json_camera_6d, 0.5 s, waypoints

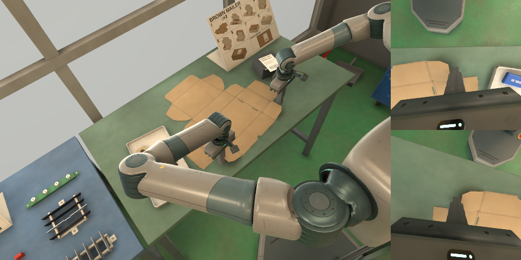R 407 -139 1253, 16 56 81, -69 65 -32, 0. L 110 133 1109, 11 59 80, -70 62 -36, 0. Base. Camera 1869, -13 -57 -81
{"right": {"position": [0.407, -0.139, 1.253], "rotation": [0.710, 0.508, -0.488, -0.687, 0.653, -0.320], "gripper": 0.000}, "left": {"position": [0.110, 0.133, 1.109], "rotation": [0.707, 0.517, -0.483, -0.698, 0.620, -0.360], "gripper": 0.000}, "base": [0.000, 0.000, 0.000]}

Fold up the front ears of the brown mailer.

{"right": {"position": [0.378, -0.129, 1.223], "rotation": [0.710, 0.516, -0.480, -0.703, 0.478, -0.526], "gripper": 0.000}, "left": {"position": [0.133, 0.095, 1.104], "rotation": [0.709, 0.520, -0.477, -0.641, 0.757, -0.127], "gripper": 0.000}, "base": [0.000, 0.000, 0.000]}
